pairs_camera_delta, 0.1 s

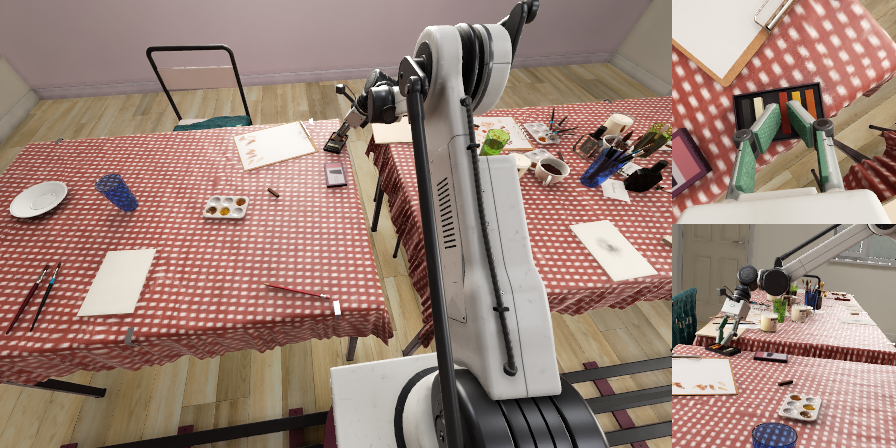R 6 -322 1038, -51 35 78, 34 -75 56, 9. Camera 670, 0 -60 -80

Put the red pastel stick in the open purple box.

position x=+0 y=+1 z=+2 grip=+15
